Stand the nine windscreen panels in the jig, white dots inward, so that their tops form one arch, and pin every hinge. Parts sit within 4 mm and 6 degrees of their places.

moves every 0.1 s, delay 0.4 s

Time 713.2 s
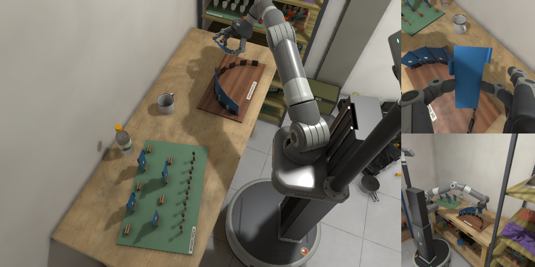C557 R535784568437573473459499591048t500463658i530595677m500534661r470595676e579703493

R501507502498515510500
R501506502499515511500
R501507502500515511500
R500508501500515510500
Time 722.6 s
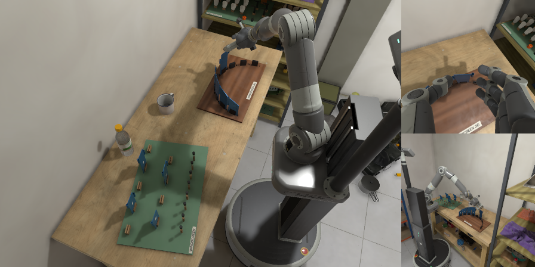C557 R540776569461578549577499564046t500457676i530527678m500526678r470527678e571665455

R494499504491511492500t500502500i500498500m500498500r500498500
R494500503491512493500t500501500i500499500m500499500r500499500
R494501503492512495500t500502500
R495502503493513495500t500506498i500498499m500498499r500498499
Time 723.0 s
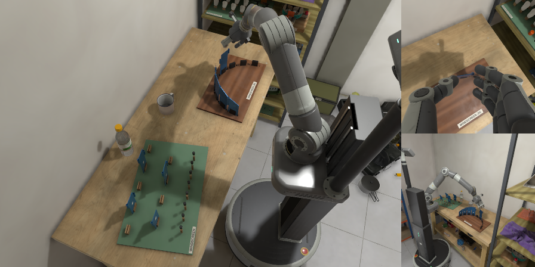C557 R537774572476589539584498555029t500470676i530522678m500522678r470522678e557671455

R496503503493513496500t500505500i500501500m500501500r500501500
R496503502493513497500t500503499i500499499m500499499r500499499
R497504502494514497500t500499500i500501500m500501500r500501500
R497504502494514497500t500501500
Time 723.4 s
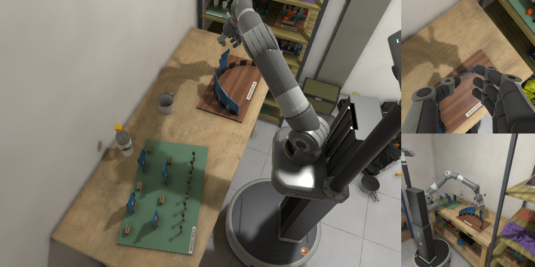C557 R535774573491595531592496538025t500473676i530521678m500521678r470521678e546680457

R496504501494514498500
R497505501495514499500
R498505501496514499500
R498504501496515499500
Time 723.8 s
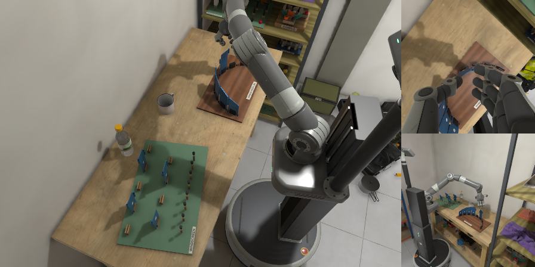C557 R534776574502598522598494518023t500475675i530521678m500521677r470521678e540690462

R498505501496515499500
R499506501496514499500
R499506501496515499500
R498505500496515500500
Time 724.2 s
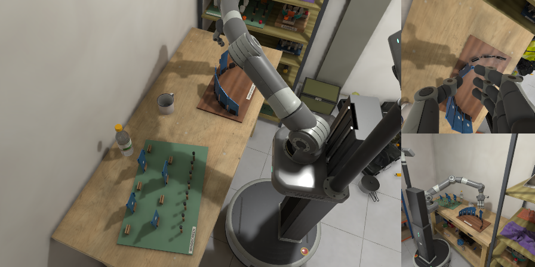C557 R533778574508599514600493496022t500476675i530521678m500521678r470521678e538698467

R499506500496515500500
R499506500497515500500
R499506500497515500500
R499505499497514500500
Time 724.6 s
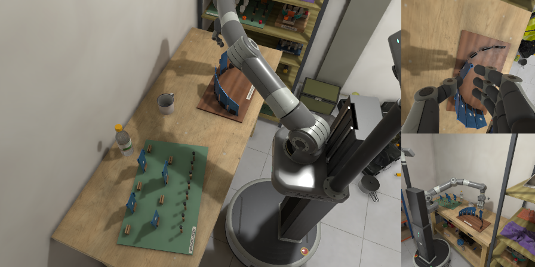C557 R532781574511599505596491473022t500476675i530521678m500521678r470521678e539705473

R500506500498514500500
R499506500498514501500
R499506499498513501500
R500504500498510501500
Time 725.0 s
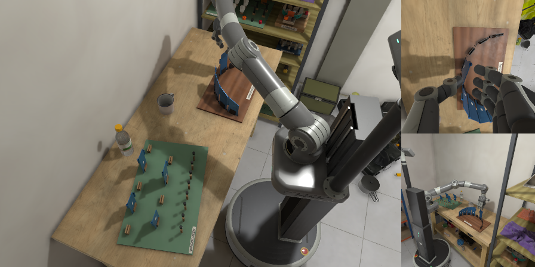C557 R532783574512599498587489452022t500476675i530521678m500521678r470521678e541712478

R500503500498508500500
R500502499499505500500
R500501500500503501500
hold
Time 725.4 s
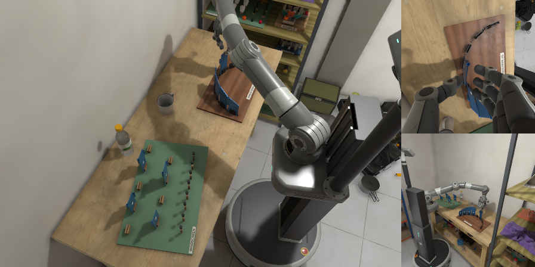C557 R531786574510599493576488437022t500476675i530521678m500521678r470521678e543716482

R501500500500500500500
hold
hold
R500507499t500504500i500496500m500496500r500496500
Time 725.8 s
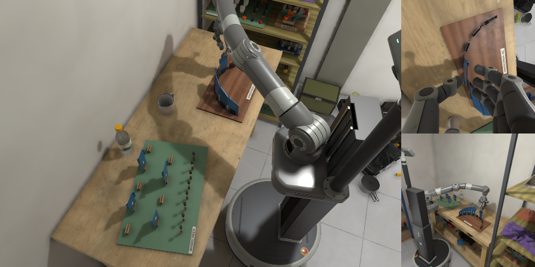C557 R531786574509599491573488432022t500476675i530521678m500521678r470521678e544717483

R500515499
R500517500i500496500
R500513500t500504500i500496500m500496500r500496500
R500508499t500504500i500496500m500496500r500496500
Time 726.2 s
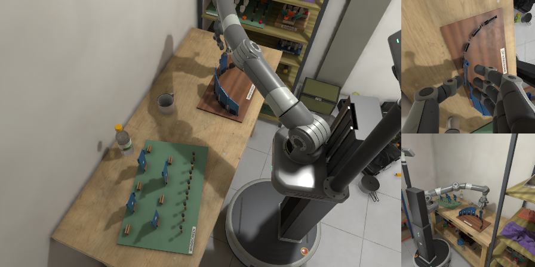C557 R531787573509599491573488433021t500477675i530521678m500521678r470521678e544717482

R500504500i500496500
R500502500t500504500i500496500m500496500r500496500
Rt500504500i500496500m500496500r500496500
Ri500496500r500496500
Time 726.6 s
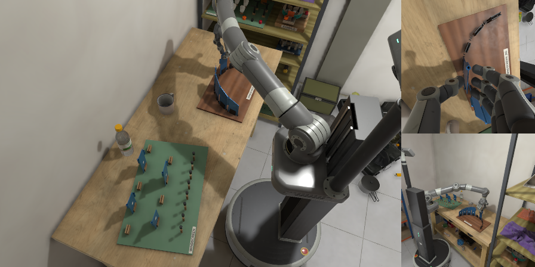C557 R531793573509599491573487433011t500481675i530516678m500516678r470516678e543719482

R499497500t500504500i500495500m500496500r500496500
R500491500t500499500i500495500m500496500r500496500
R500484500i500500499m500496500r500496500
R500475500t500503499i500498499m500500499r500499500
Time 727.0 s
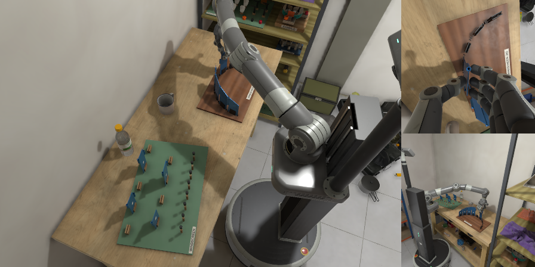C557 R531794573509599491573487433003t500485675i530512678m500512678r470512678e543719482

R500471499t500510496i500495497m500498498r500497498
R501481500t500516493i500492497m500495497r500495497
Rt500516493i500492497m500493498r500494497
R500501500t500513494
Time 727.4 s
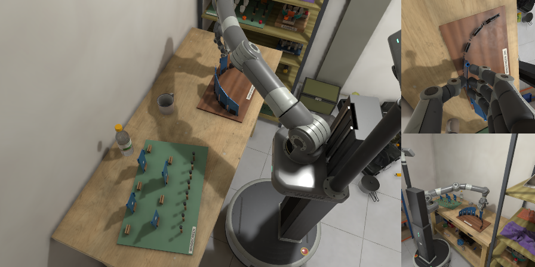C557 R531787573509599492573488433000t500485676i530510678m500508678r470508678e544717482

Rt500511495i500497499m500492497
Rt500511495m500490497r500498500
Rt500510495r500499500
R499502500t500503497i500504501m500496498r500504501
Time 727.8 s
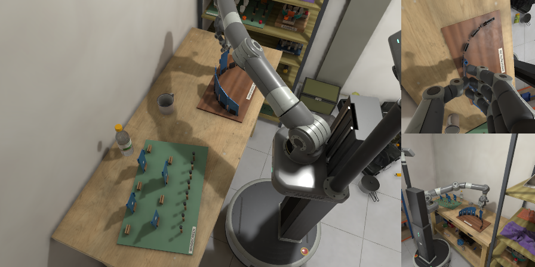C557 R531782574509599491573488433000t500492673i530502675m500510678r470503675e545715483

R498503500t500491501i500514503m500506500r500514503
R499503500t500482502i500521503m500512500r500520503
R500504500m500513501r500517503
R500504500i500511501m500509501r500511501
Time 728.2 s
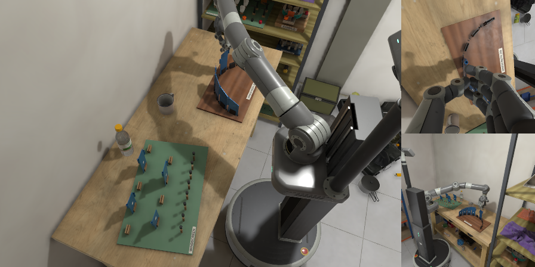C557 R531783573509599491573487433000t500493673i530501675m500511678r470502675e545715483

R500504499t500494501
R500504499m500501500r500502500
R500504500
Rt500500501m500499500
